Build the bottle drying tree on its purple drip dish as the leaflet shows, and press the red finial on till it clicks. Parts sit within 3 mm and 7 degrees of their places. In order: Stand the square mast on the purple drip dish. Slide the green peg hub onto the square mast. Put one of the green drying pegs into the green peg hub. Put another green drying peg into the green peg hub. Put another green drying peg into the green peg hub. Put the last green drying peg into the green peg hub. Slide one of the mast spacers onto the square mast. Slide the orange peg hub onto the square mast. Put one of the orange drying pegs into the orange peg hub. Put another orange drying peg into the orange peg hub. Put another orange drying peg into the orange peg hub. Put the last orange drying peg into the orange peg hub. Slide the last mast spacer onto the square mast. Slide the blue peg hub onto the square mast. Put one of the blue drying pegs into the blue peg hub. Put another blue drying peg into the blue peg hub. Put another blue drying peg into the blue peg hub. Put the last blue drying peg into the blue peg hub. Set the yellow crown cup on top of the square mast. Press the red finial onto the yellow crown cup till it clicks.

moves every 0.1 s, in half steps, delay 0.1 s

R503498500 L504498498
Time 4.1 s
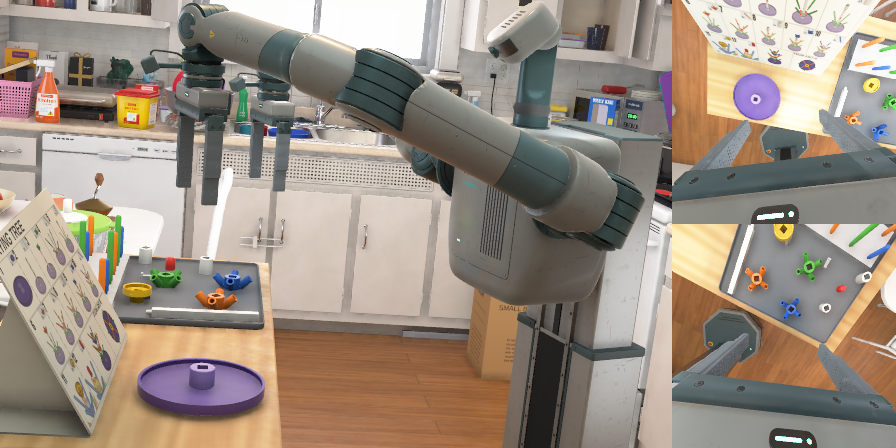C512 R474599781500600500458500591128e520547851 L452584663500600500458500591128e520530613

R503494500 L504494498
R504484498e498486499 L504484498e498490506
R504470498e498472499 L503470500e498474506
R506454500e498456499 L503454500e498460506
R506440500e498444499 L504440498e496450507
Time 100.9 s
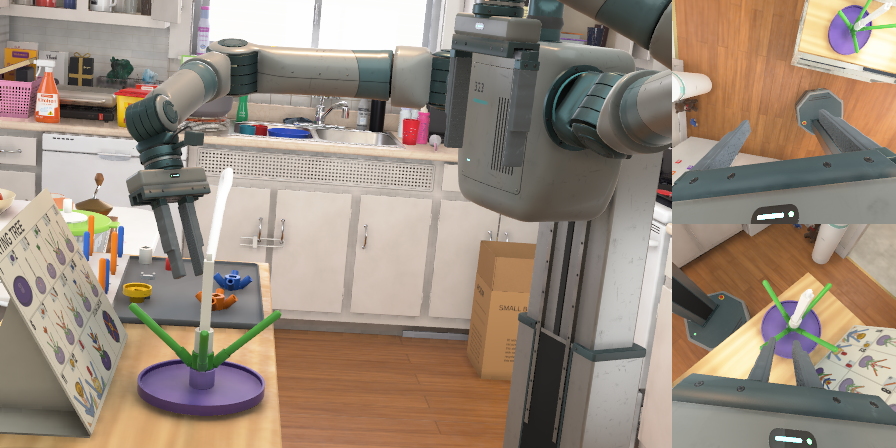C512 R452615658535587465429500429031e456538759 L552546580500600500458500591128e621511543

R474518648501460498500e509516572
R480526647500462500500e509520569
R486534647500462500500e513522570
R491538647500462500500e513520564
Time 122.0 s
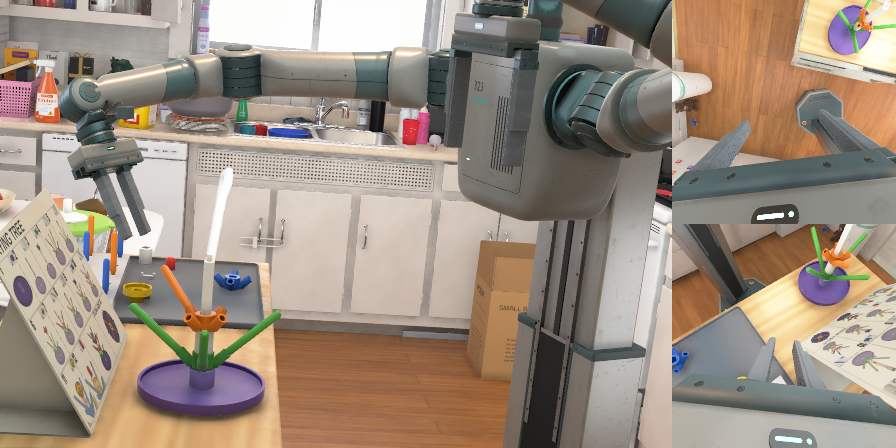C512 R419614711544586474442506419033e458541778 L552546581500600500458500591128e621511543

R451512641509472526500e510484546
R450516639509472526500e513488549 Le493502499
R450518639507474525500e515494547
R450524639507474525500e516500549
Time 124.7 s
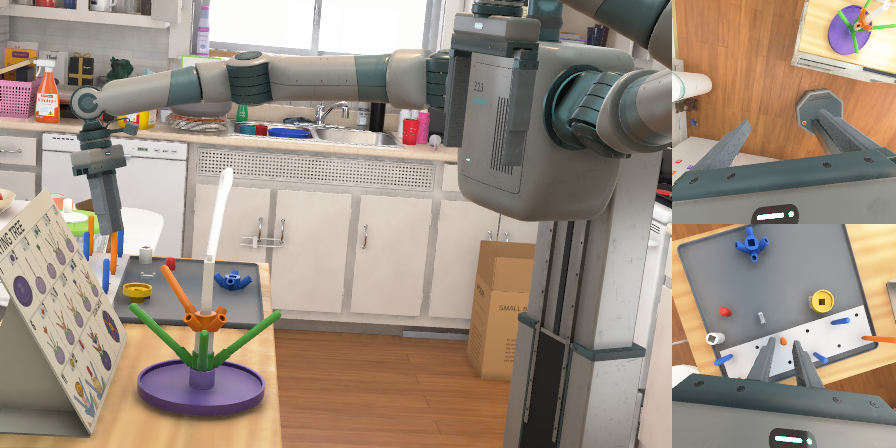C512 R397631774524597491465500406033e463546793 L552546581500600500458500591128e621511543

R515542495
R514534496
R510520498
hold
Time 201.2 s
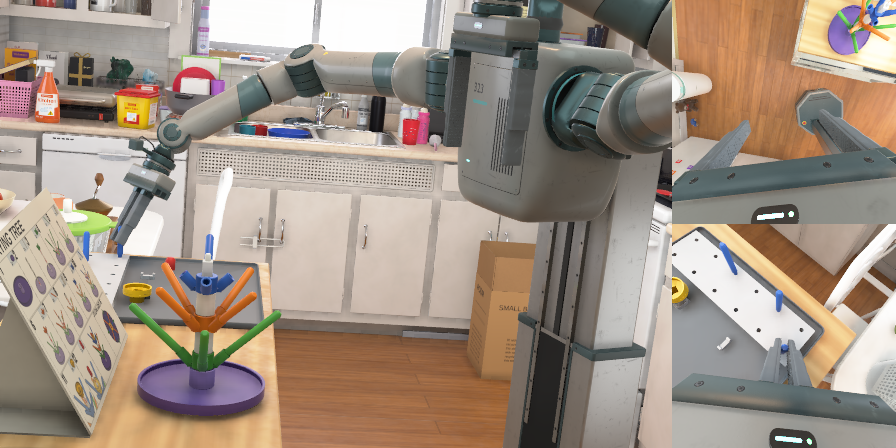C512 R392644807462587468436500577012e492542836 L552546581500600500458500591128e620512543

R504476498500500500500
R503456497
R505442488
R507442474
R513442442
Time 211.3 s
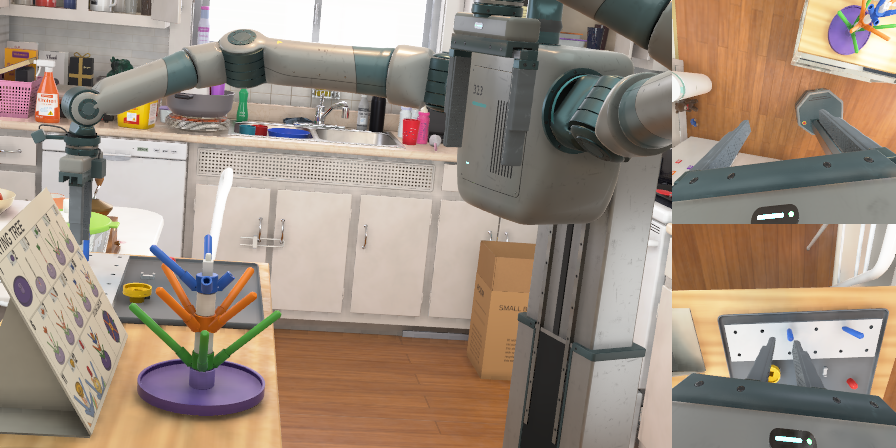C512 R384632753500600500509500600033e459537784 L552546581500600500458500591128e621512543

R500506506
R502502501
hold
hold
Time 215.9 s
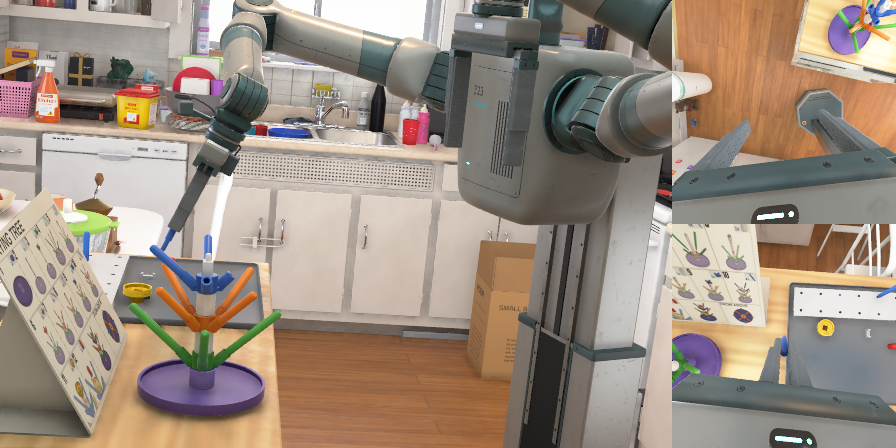C512 R439609708458590496499503600012e463517789 L552546581500600500458500591128e620512543

R601470397499494526500e473486336
R595472392499494526500e482486317
R590474385499494526500e493490305
R583474381500496524500e508494300
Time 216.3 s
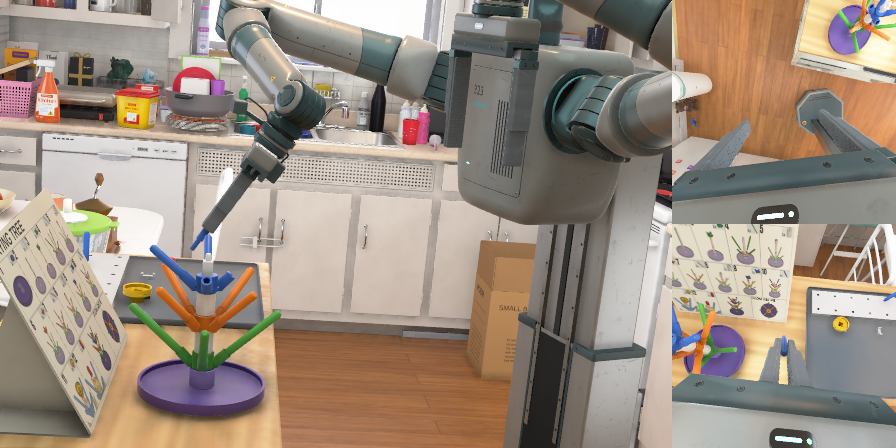C512 R458603689444582494494504600012e458513756 L552546581500600500458500591128e620512543

R575474374500496521500e525486301
R568476371498496517500e541484310
R563478367498496511500e548484332
R558482367e550496355
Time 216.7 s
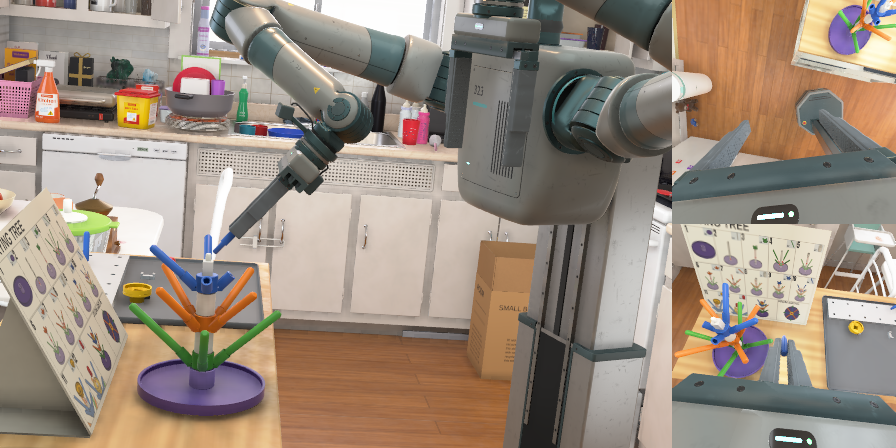C512 R470600667434575493492503600012e463511725 L552546580500600500458500591128e620511543

R551484372e550502376
R546486381e548506393
R535490403
R525494429
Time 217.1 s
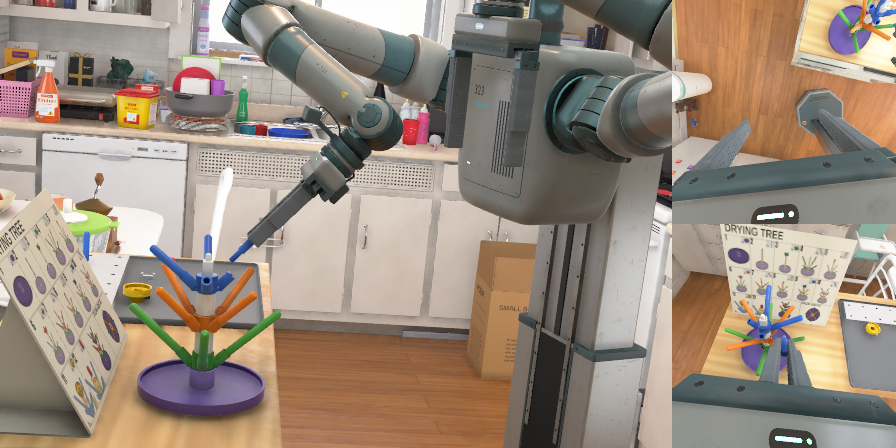C512 R477597648433574492492503600012e470511709 L552546580500600500458500591128e620511543

R513500458
R503502481
R500504494
hold
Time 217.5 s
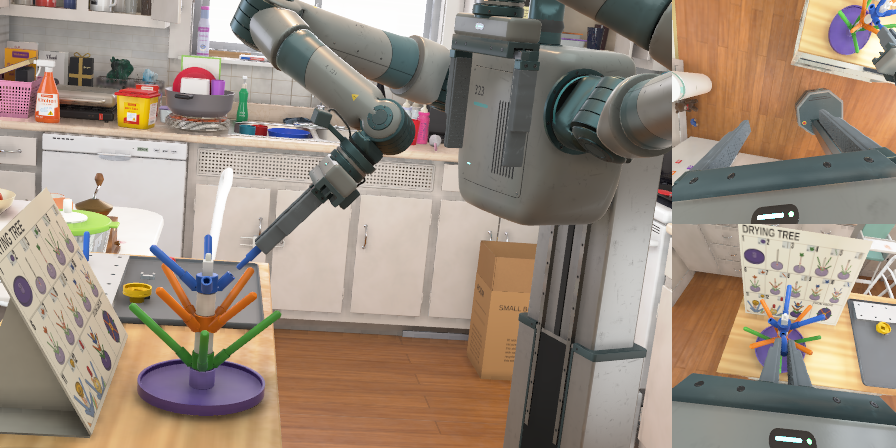C512 R480597639433574492491503600012e473512702 L552546580500600500458500591128e620511543

hold
hold
hold
hold
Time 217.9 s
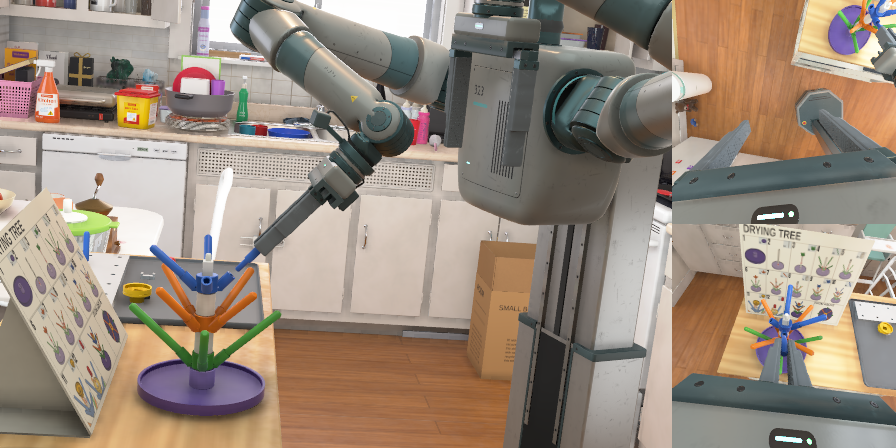C512 R480598638433574491491503600012e474512702 L552546580500600500458500591128e620511543

R500498506
R499498507
hold
hold
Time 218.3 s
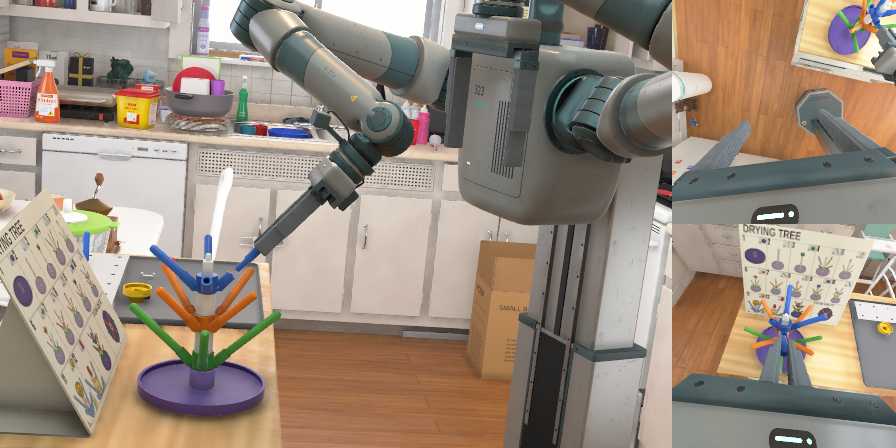C512 R480598639433574491491503600012e473512702 L552546580500600500458500591128e620511543

hold
R496502502
R492508501
R489512501
R486514501
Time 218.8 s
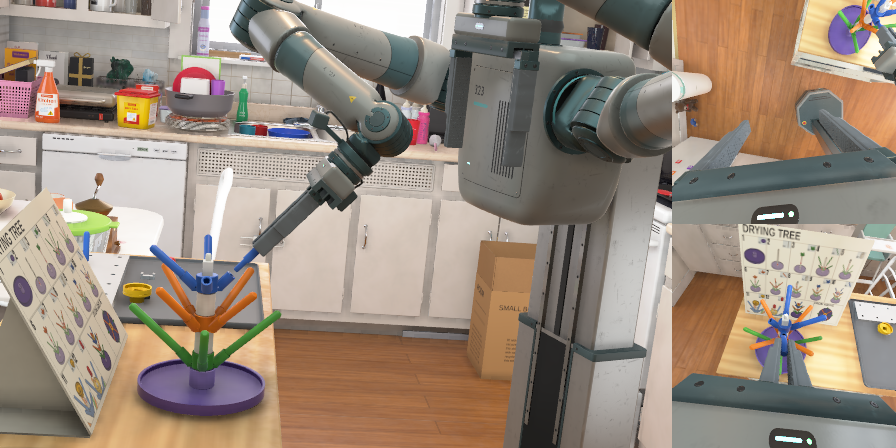C512 R479598639433574491491503600012e473513702 L552546580500600500458500591128e620511543

R484516500
R482518500
R482520500
R483518501
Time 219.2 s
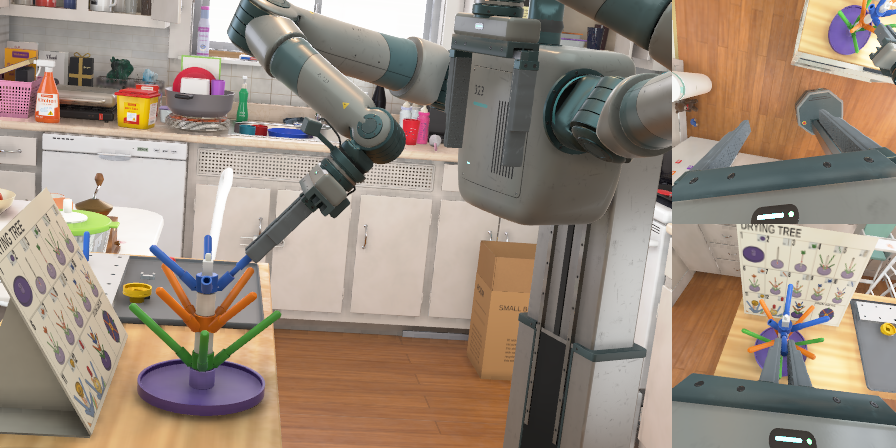C512 R477601638433574492491503600012e472515703 L552546580500600500458500591128e620511543

R489514501
R495506503
hold
hold
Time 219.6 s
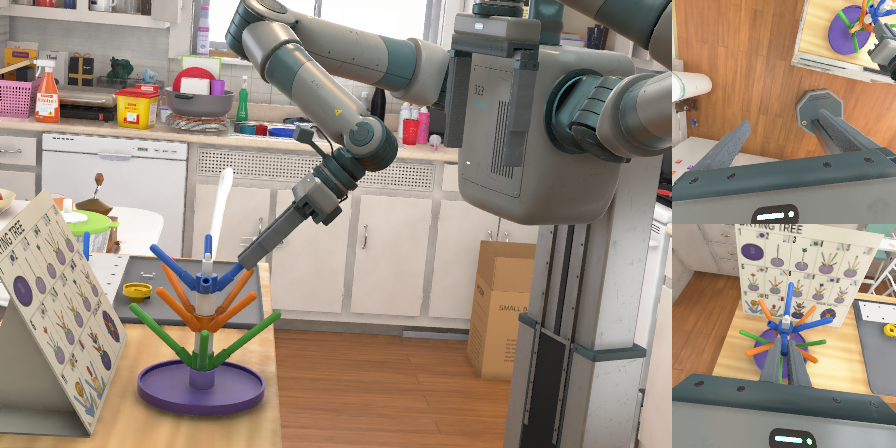C512 R474604638433574491491503600012e471517703 L552546580500600500458500591128e620511543

hold
R500498503500502500516
hold
hold
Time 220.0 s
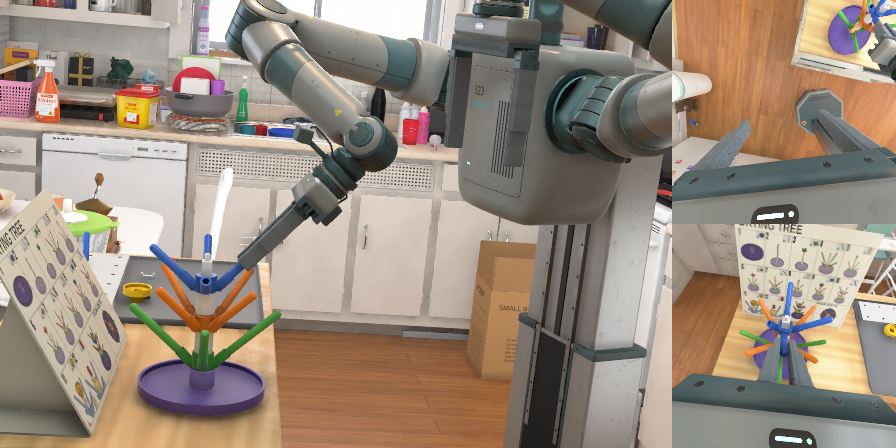C512 R474604638433574491491503600028e471517703 L552546580500600500458500591128e620511543

hold
hold
hold
R517480505e508482494
R533464508
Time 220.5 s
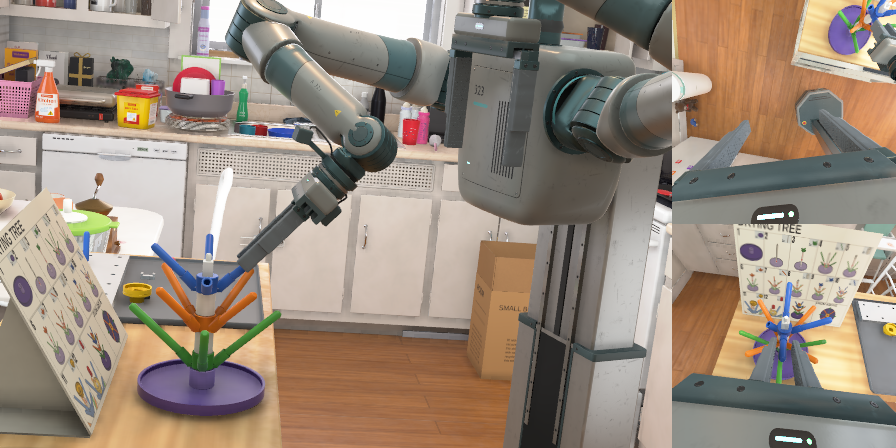C512 R474604638433574492492503600028e471517703 L552546580500600500458500591128e620511543

R548446512
R551442521500498500504
R535448539
R515462561
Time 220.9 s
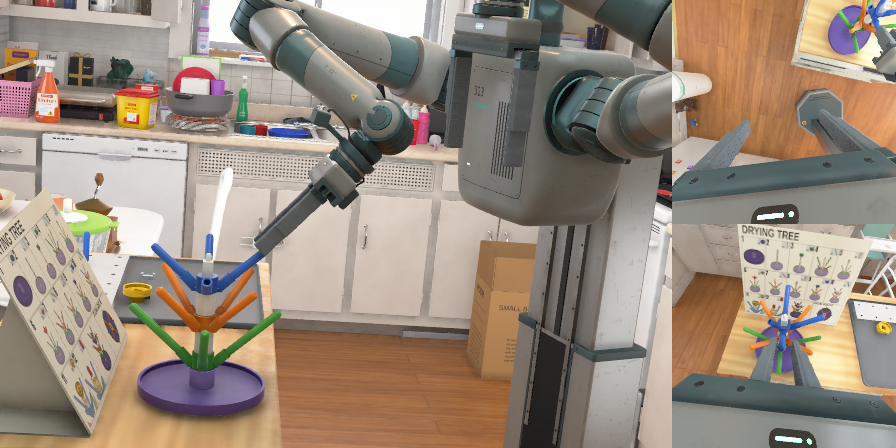C512 R482595640433574491491504600032e473510703 L552546580500600500458500591128e620512543

R486480589e473476564
R462498613
R445512624502500501500
R436522628e454508616
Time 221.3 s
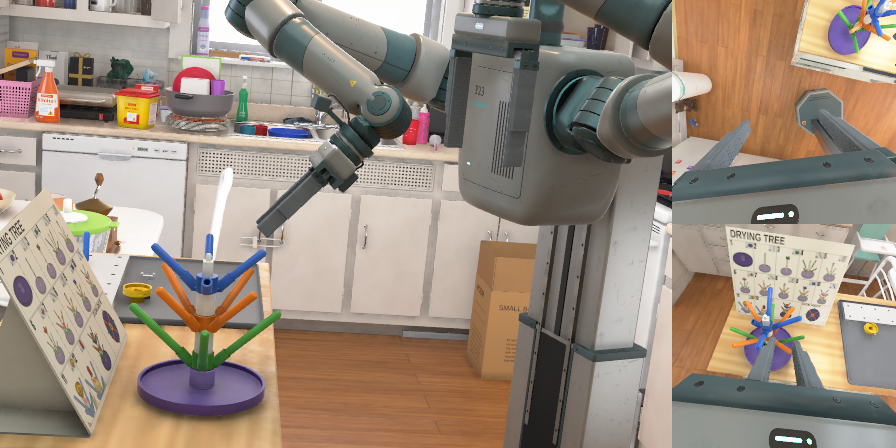C512 R479593653433574491491504599032e470507711 L552546580500600500458500591128e620511543

R432526624502498501500e458510628
R430530622502498501500e461512636
R429530621502498501500e467516644
R427530623502498501500e477518645
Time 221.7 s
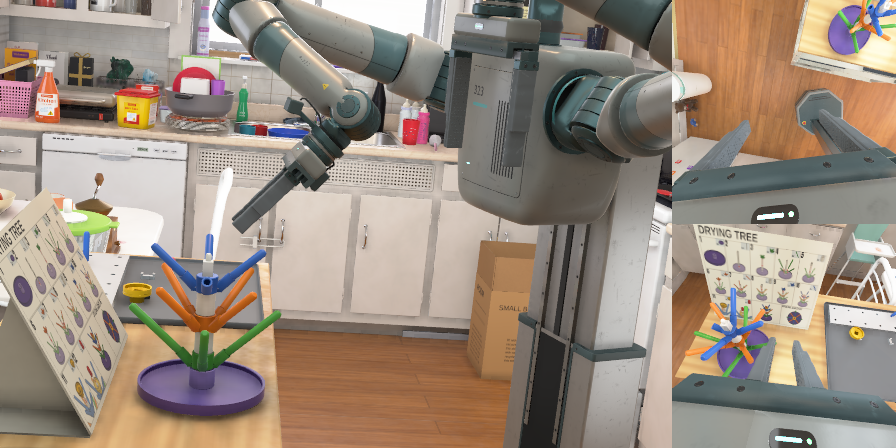C512 R467598673433574491489503599032e462509732 L552546581500600500458500591128e620512543

R426530621503498503500e483518650
R424528620
R423528619500498503500e499548677
R421528617500498503500e510568689
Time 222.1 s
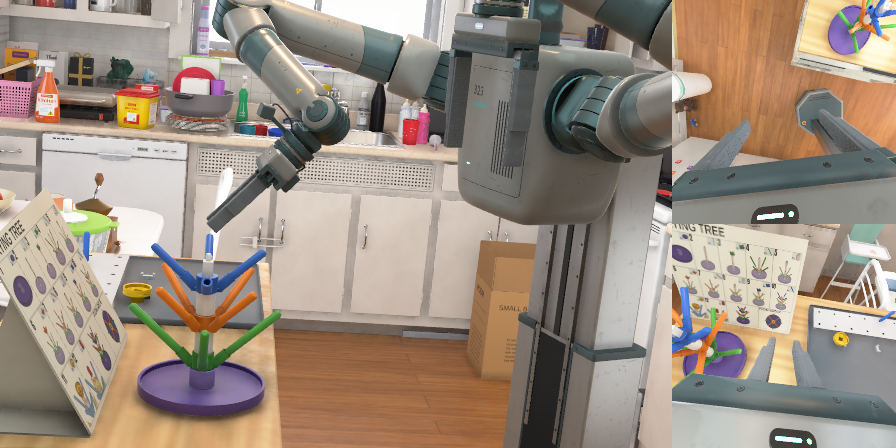C512 R453603695432573490488502599032e458513764 L552546581500600500458500591128e621512543

R422528620500498503500e525574697
R420528619500498503500e541572687
R419526617500496503500e556562676
R419528617e568566666
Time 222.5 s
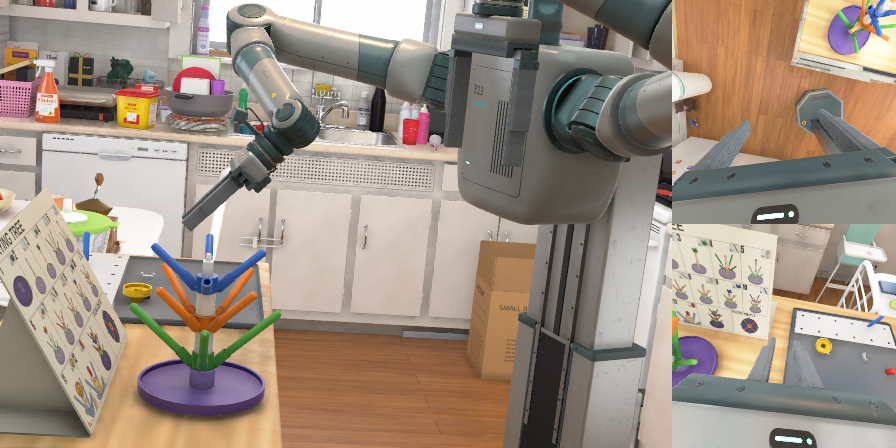C512 R441608711432572489487502599032e461522788 L552546581500600500458500591128e621512543

R419528617e574558647
R419528617502498504500
R420528616
R421530617502496504500
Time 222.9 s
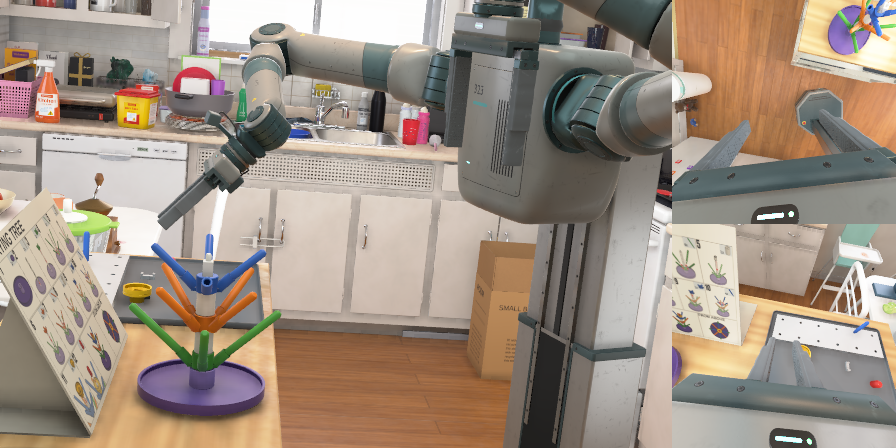C512 R427613730431572489485501599032e473532814 L552546581500600500458500591128e621511543

R423532616
R423534616
R424536614
R426538616
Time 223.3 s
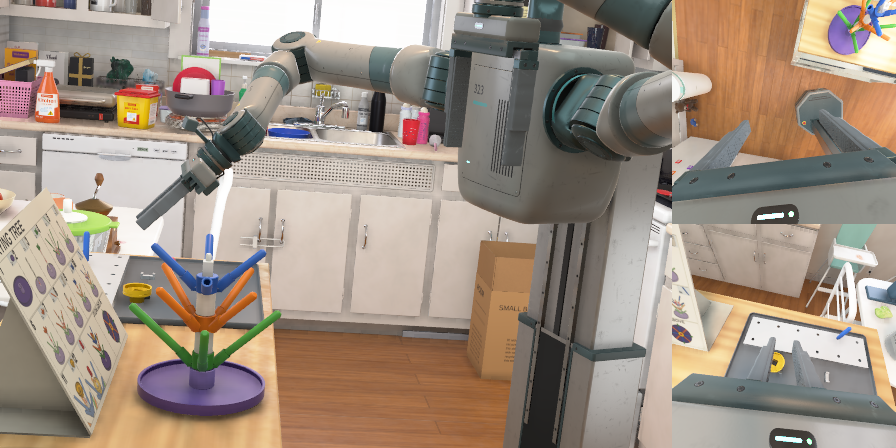C512 R414618749431571488483500599032e484536829 L552546581500600500458500591128e621511543

R426538616
R426538616
R426540616
R427540614
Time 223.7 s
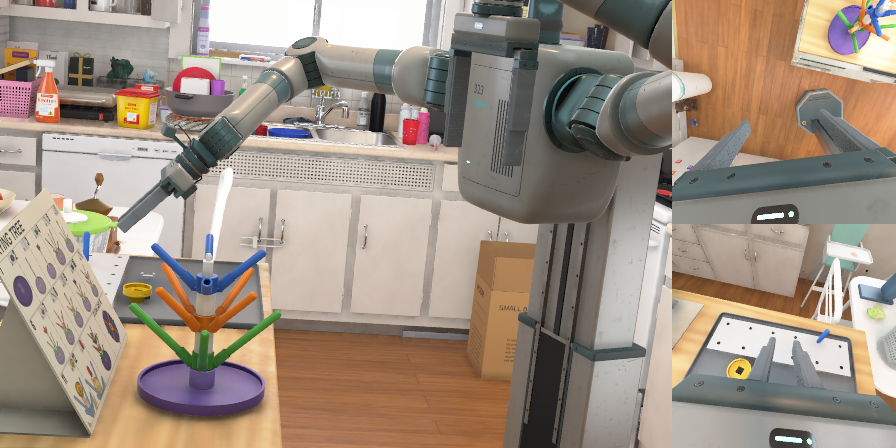C512 R399626770431571488483500599032e493539837 L552546581500600500458500591128e620511543

R431538607
R437536596
R448528577
R461522554
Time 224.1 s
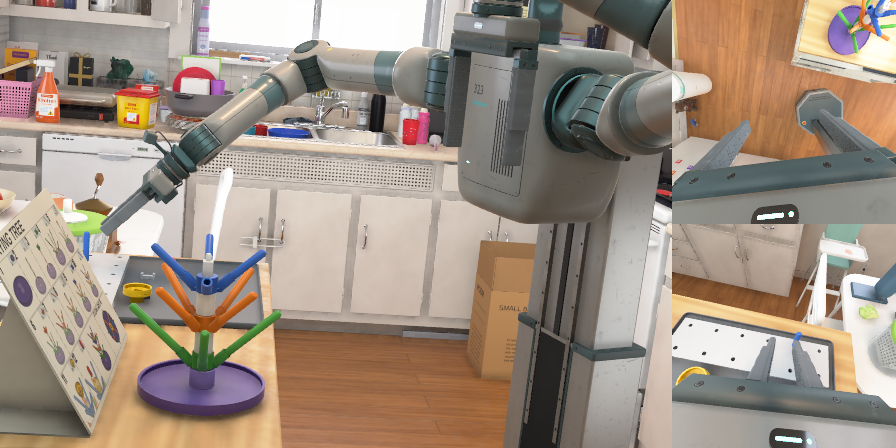C512 R388633786431571488483500599032e493540838 L552546581500600500458500591128e620511543

R475514531
R487510512
R496504505
hold
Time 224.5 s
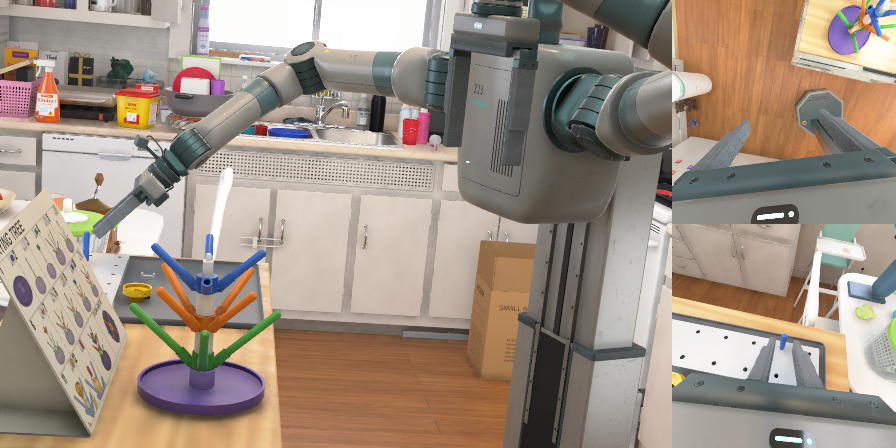C512 R384635790431571488483500599032e492541836 L552546581500600500458500591128e620511543

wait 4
R503496497
hold
hold
hold
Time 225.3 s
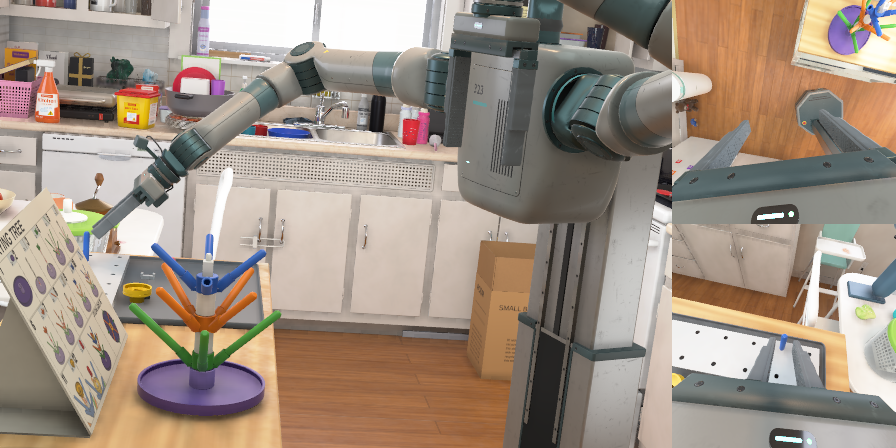C512 R384635790430571488484500599032e492541836 L552546581500600500458500591128e620511543

hold
R491508498
R481520494500498500500
R470530492
R467534492
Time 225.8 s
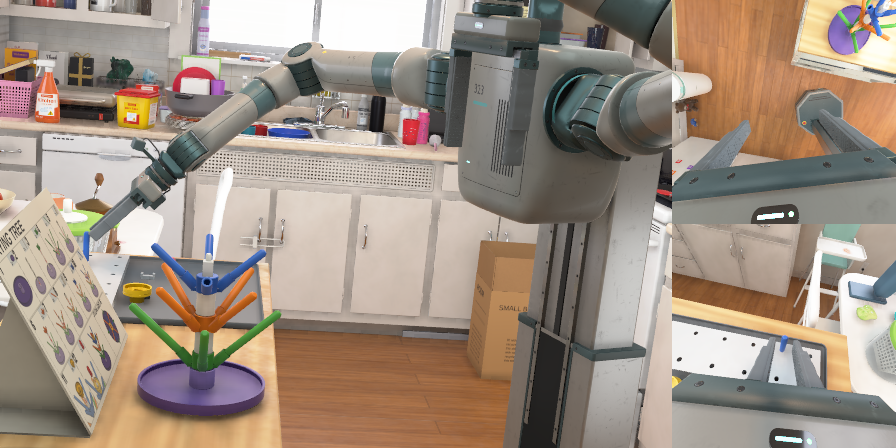C512 R382637789431571488483500599032e490542835 L552546581500600500458500591128e620511543

R470530492
R477524493
hold
R496504499
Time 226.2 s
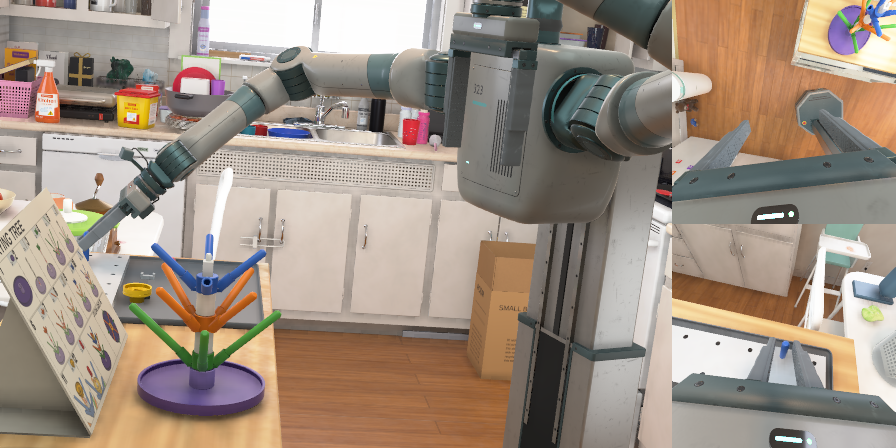C512 R377642788431571488483500598032e485544830 L552546581500600500458500591128e620511543

hold
R502498501500500500468
hold
hold
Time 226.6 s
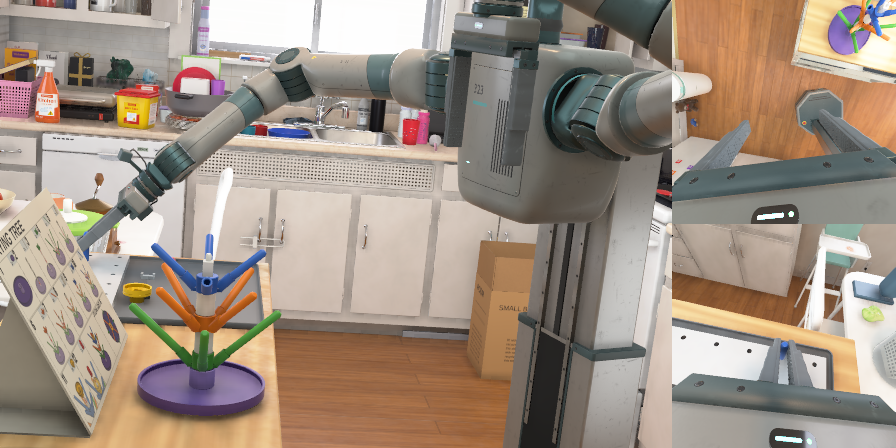C512 R377643788431571488483500598012e485545829 L552546581500600500458500591128e621511543

hold
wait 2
R503478497
R503458497
R506446490
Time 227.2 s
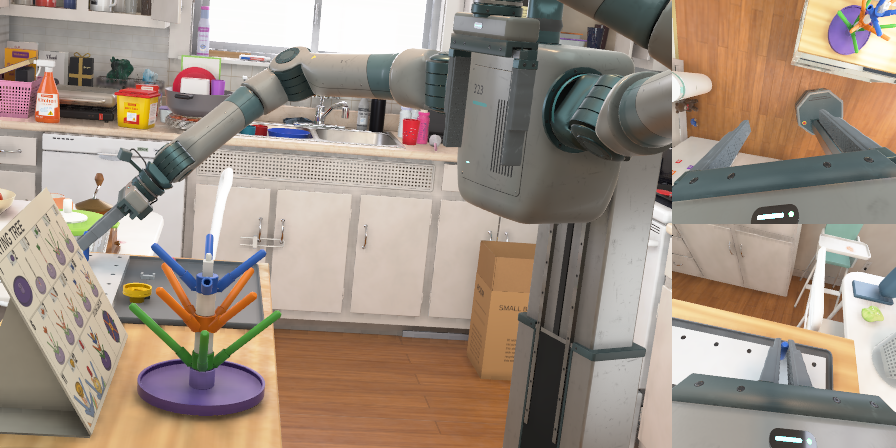C512 R376642788431571488483500598012e484544829 L552546581500600500458500591128e620511543

R511446478
R524446449500498500500
R534444418503494500500
R544442392505488497500e489472491 Le497500500
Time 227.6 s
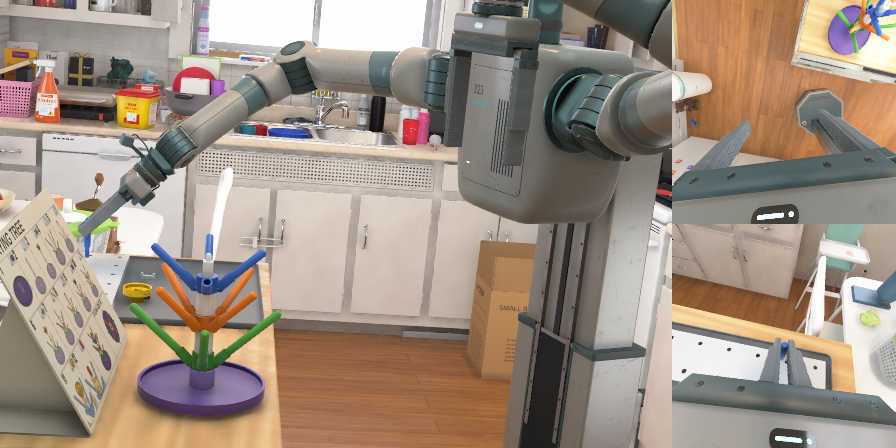C512 R379632781431571487482500598012e487540831 L552546581500600500458500591128e621511543

R551442378508480494500e485474484
R556444369511470488500e479472476
R559446366513462485500
R560448364514458483500
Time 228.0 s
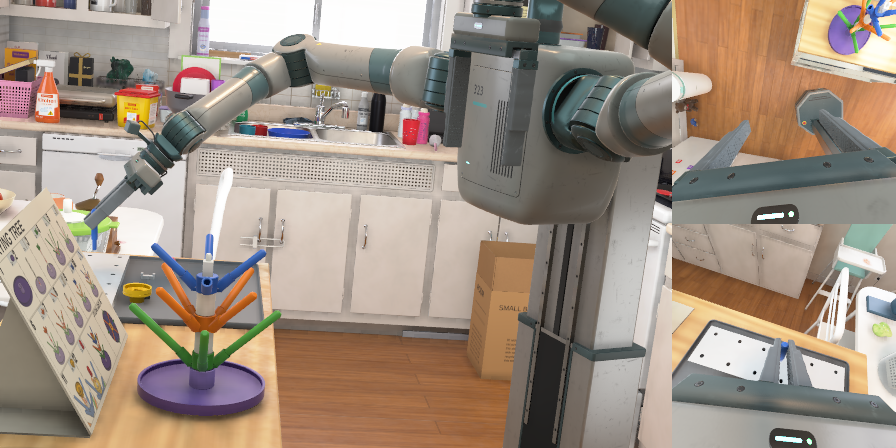C512 R386624764435574483471496596012e485537830 L552546581500600500458500591128e621511543

R560448364516456482500
R562450365517456483500e455450442
R562450365517456483500
R562452365517456483500
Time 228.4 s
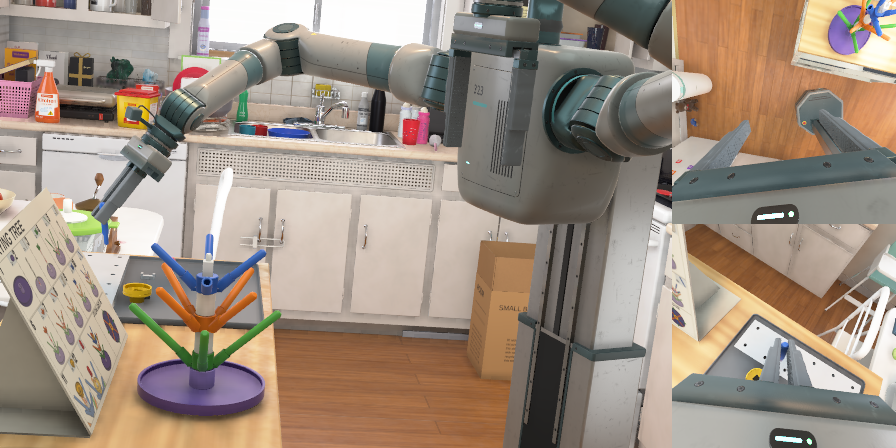C512 R397615739449582475445491583012e478529821 L552546581500600500458500591128e620511543

R562452365516456482500
R562452365516456482500e450448408
R562452368516456482500e449452397
R562454368516458482500e453450393
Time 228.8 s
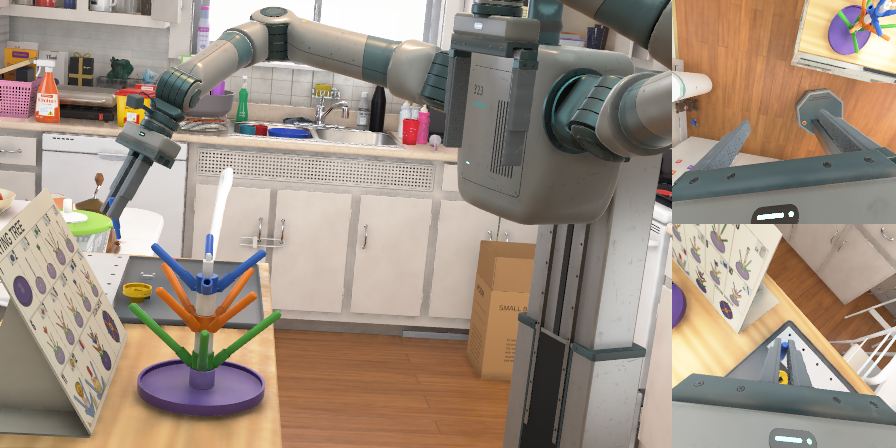C512 R406608719462589473428490568012e472523811 L552546581500600500458500591128e621511543

R562454368514458483500e454460383
R563454367516456485500e459462379
R562454368516456485500e463466372
R562456368516456485500e467472365
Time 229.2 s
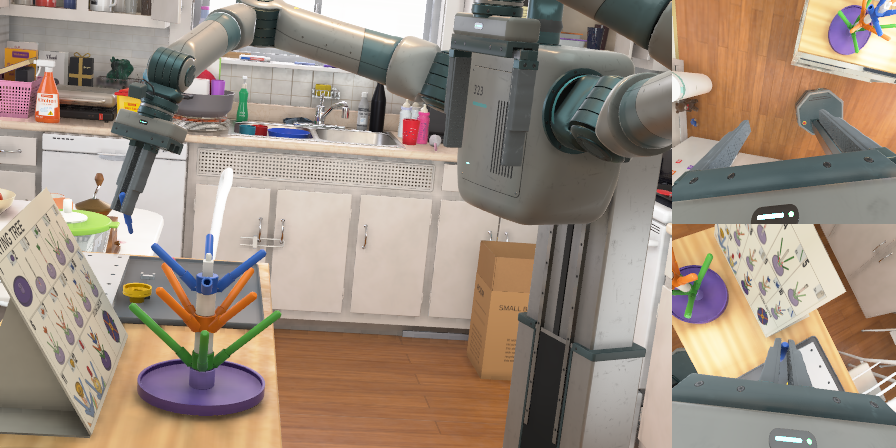C512 R416601698478594474413492548012e464515793 L552546581500600500458500591128e621511543

R564458370516458482500e472478362
R566462369516458482500e478486356
R568466371514458483500e484490351
R568470371514456483500e491498346
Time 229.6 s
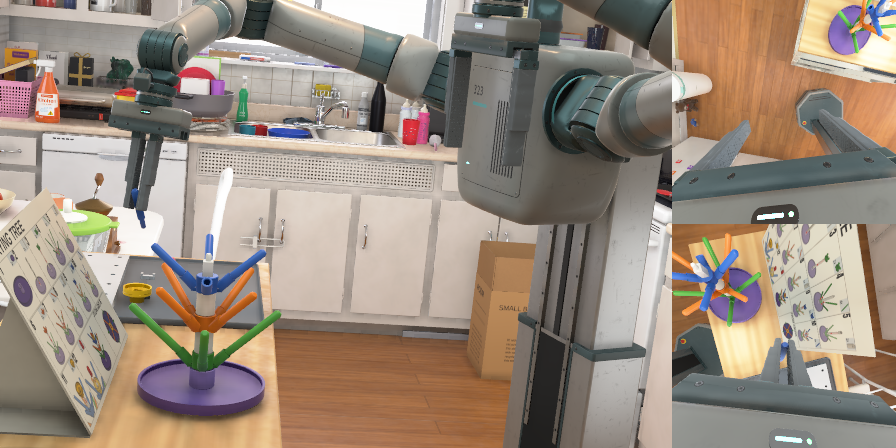C512 R426595676493598480403498525012e460511771 L552546581500600500458500591128e621511543

R569472372514456483500e499504340
R569476372516456485500e507512334
R572480372516458485500e518518327
R574486373515458486500e528524322
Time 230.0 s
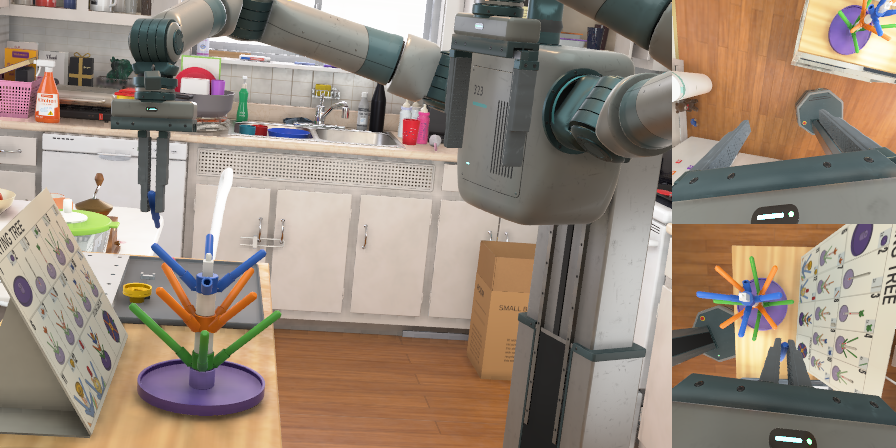C512 R438590652508599490400507497012e460511739 L552546580500600500458500591128e621511543

R577492376513460485500e540528320
R577496376512464486500e553534324
R577504379509470489500e564540327
R577510379507480492500e573540341
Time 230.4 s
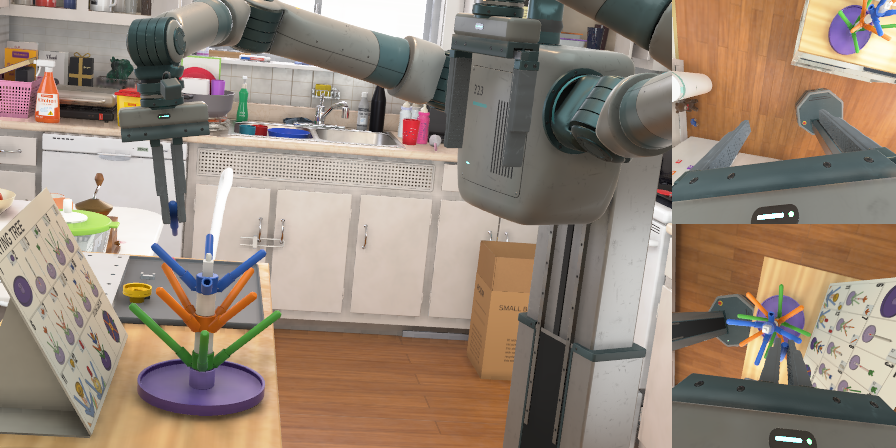C512 R451589631517599501404517477012e468515711 L552546580500600500458500591128e621511543

R576518386503488497500
R567526405
R556534432
R539540468
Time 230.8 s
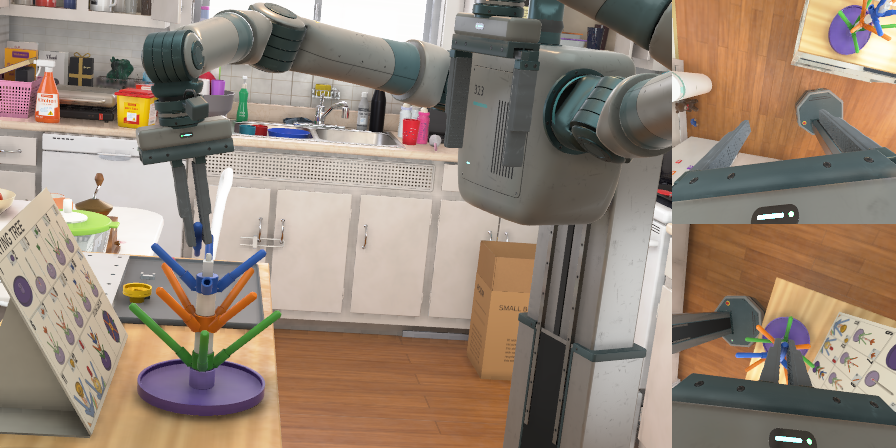C512 R461593615519598503406519472012e476519695 L552546580500600500458500591128e620511543

R521540497
R509532514500500500500
R504520517
R502508513
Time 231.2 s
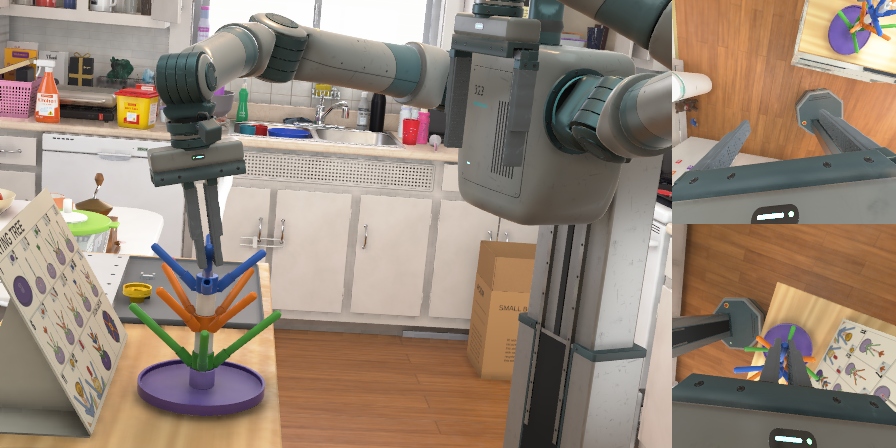C512 R464599613518598503406518472012e478523692 L552546581500600500458500591128e620511543

hold
hold
hold
hold
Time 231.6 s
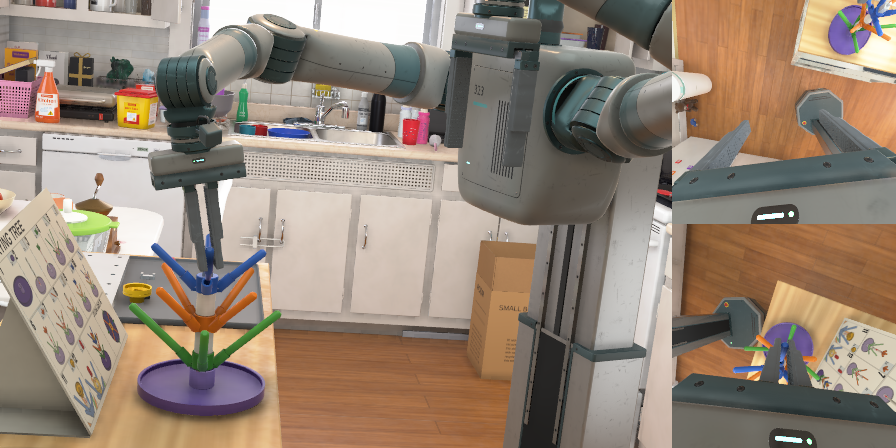C512 R465600613518598503406519472012e477524693 L552546580500600500458500591128e620511543

hold
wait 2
R502498507
hold
hold
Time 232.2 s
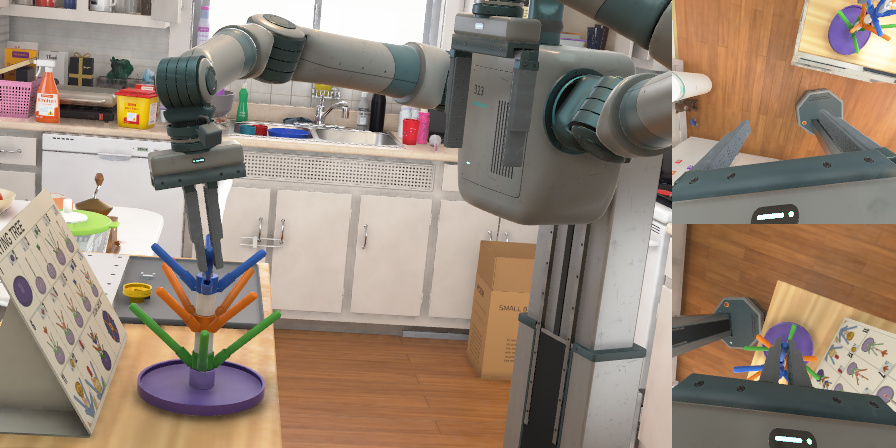C512 R465600614518598503406519472012e477524693 L552546580500600500458500591128e620511543

hold
hold
R499502507
R498506511
R498512517
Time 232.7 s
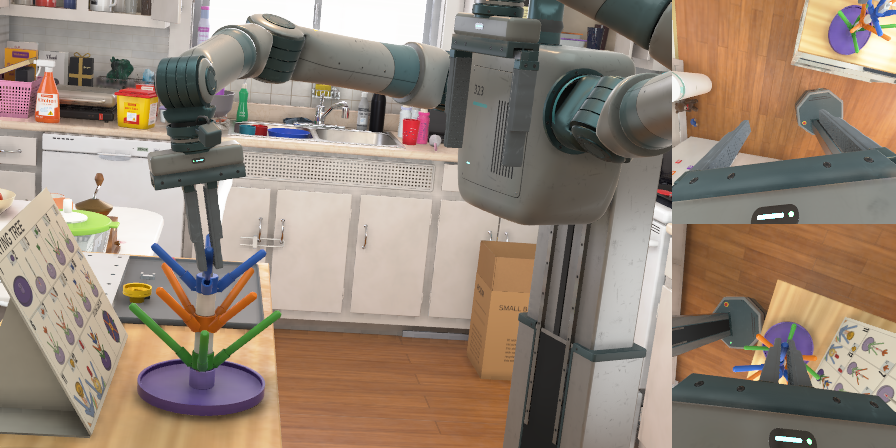C512 R464600614518598503406519472012e476524694 L552546580500600500458500591128e620511543

R499514520
R500516521
R500518524e491508508
R500520524e492506506
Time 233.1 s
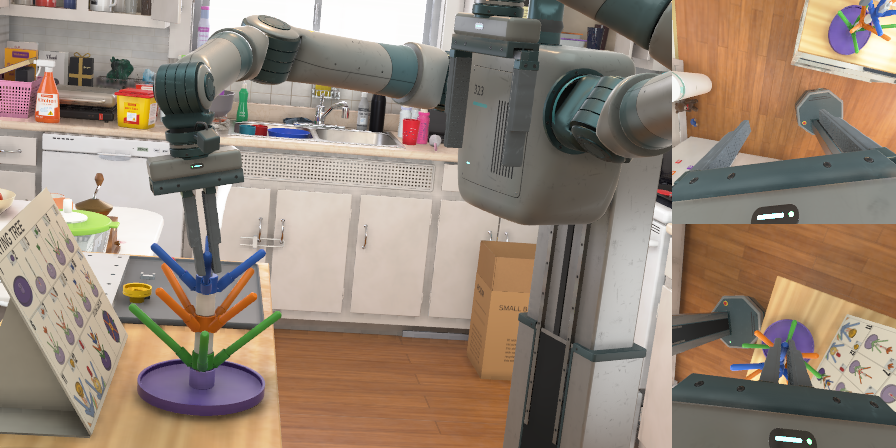C512 R464603617518598503406518472012e475525696 L552546581500600500458500591128e620511543

R500518524
hold
R501504511
hold
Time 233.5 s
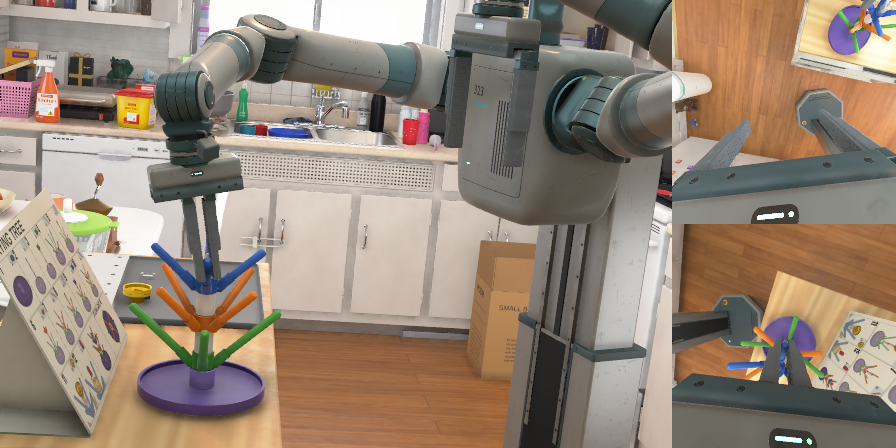C512 R464606619518598503406519472012e473525699 L552546580500600500458500591128e620511543

hold
hold
R502500504500500500518
hold
hold
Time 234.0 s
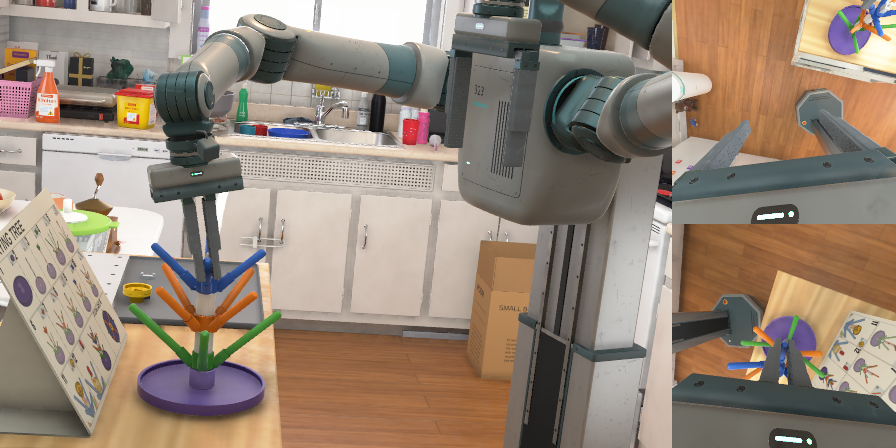C512 R464606620518598504406519472014e472525699 L552546580500600500458500591128e620511543

hold
hold
hold
R497474503
R493454502
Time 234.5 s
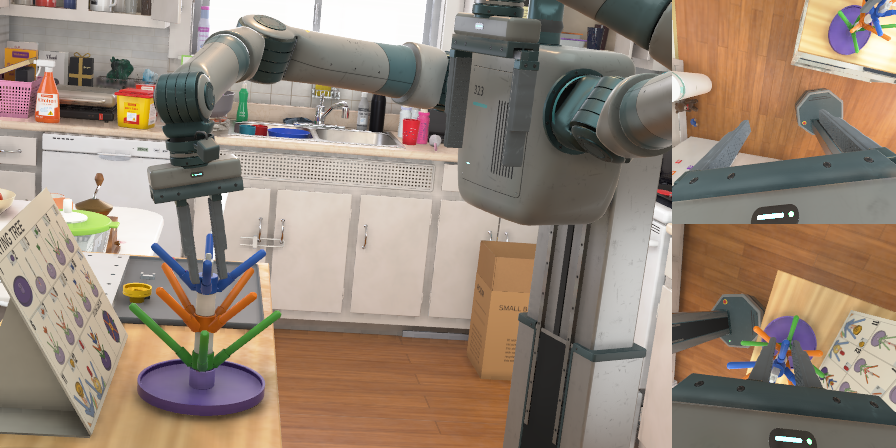C512 R464606620518598504406519472030e472525699 L552546580500600500458500591128e620511543

R490444502
R493450508
R498460533
R501466562500500500540e473470559
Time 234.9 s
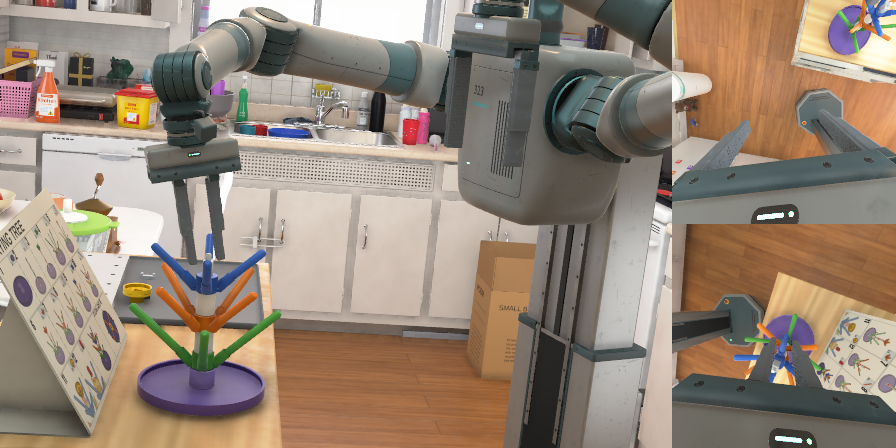C512 R462597620518598504406519472030e472521701 L552546580500600500458500591128e620511543

R502468600500502500540e458456596
R503470627500504500534e453454624
R497480643499510502500e453460645
R490494648496520502500e456472653
